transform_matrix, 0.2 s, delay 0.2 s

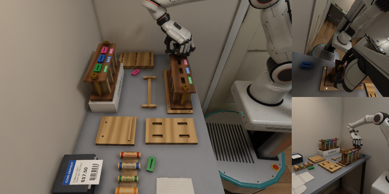R 524 -113 131, -2 2 -100, -96 29 3, 21, tips 24 37 154, 24 96 156, 9 63 100, -15 58 88, -31 57 80. Base. Camera 610 644 620, 9 -67 -73, -100 -10 -3
matrix: -0.289 -0.957 -0.021 0.524 -0.957 0.288 0.021 -0.113 -0.014 0.026 -1.000 0.131; gripper: 0.021; thumb: 0.024 0.037 0.154; index: 0.024 0.096 0.156; middle: 0.009 0.063 0.100; ring: -0.015 0.058 0.088; little: -0.031 0.057 0.080
base: 0.000 0.000 0.000

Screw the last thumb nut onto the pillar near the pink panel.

matrix: 0.486 -0.874 -0.033 0.520 -0.874 -0.485 -0.015 -0.113 -0.003 0.037 -0.999 0.131; gripper: 0.020; thumb: 0.023 0.037 0.154; middle: 0.009 0.062 0.104; ring: -0.014 0.058 0.092; little: -0.030 0.056 0.083
